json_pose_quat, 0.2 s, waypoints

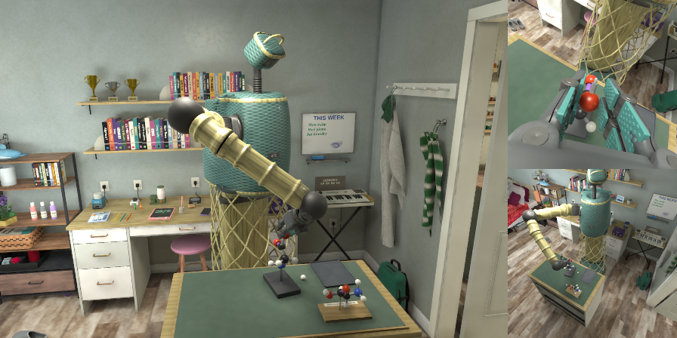R 598 -187 253, -76 7 -64, 8 100 1, 28. Camera 1572 -811 769, -86 44 -25, 46 89 -1
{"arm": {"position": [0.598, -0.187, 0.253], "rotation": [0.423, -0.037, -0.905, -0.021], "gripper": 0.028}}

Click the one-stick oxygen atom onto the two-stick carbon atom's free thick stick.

{"arm": {"position": [0.595, -0.188, 0.251], "rotation": [0.425, -0.062, -0.902, -0.029], "gripper": 0.000}}
